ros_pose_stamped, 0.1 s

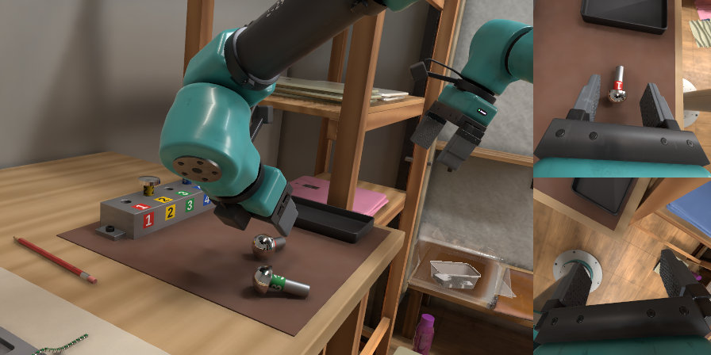R 547 -237 153, 37 13 -92, 58 -81 11, 94. L 713 51 69, -5 -77 -64, -100 7 -1, 56. Camera 457 582 281, 43 -87 -26, -88 -47 11
right_pose: {position: {x: 0.5469, y: -0.2366, z: 0.1530}, orientation: {x: -0.930, y: -0.309, z: -0.198, w: 0.004}}
right_gripper: {position: 0.0940}
left_pose: {position: {x: 0.7129, y: 0.0513, z: 0.0687}, orientation: {x: 0.616, y: -0.665, z: 0.291, w: 0.308}}
left_gripper: {position: 0.0556}

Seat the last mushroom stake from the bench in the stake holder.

right_pose: {position: {x: 0.5471, y: -0.2364, z: 0.1530}, orientation: {x: -0.930, y: -0.309, z: -0.198, w: 0.004}}
left_pose: {position: {x: 0.7126, y: 0.0515, z: 0.0678}, orientation: {x: 0.613, y: -0.667, z: 0.289, w: 0.309}}
